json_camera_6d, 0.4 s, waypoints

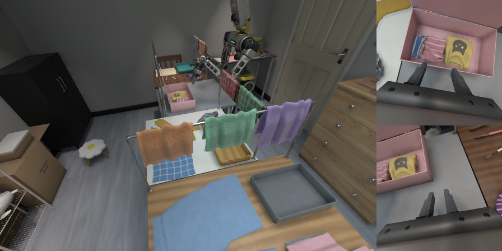R 70 -541 1677, -58 70 42, -20 -61 76, 24. L 36 -400 1421, -43 76 48, -20 -60 77, 60. Base. Camera 1583, -6 -77 -64
{"right": {"position": [0.070, -0.541, 1.677], "rotation": [-0.792, -0.359, -0.495, -0.199, -0.615, 0.763], "gripper": 0.024}, "left": {"position": [0.036, -0.400, 1.421], "rotation": [-0.882, -0.230, -0.412, -0.204, -0.602, 0.772], "gripper": 0.060}, "base": [0.000, 0.000, 0.000]}

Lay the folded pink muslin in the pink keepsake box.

{"right": {"position": [0.070, -0.541, 1.677], "rotation": [-0.787, -0.359, -0.503, -0.207, -0.614, 0.762], "gripper": 0.024}, "left": {"position": [0.072, -0.411, 1.426], "rotation": [-0.854, -0.270, -0.444, -0.205, -0.609, 0.766], "gripper": 0.060}, "base": [0.001, 0.000, 0.000]}
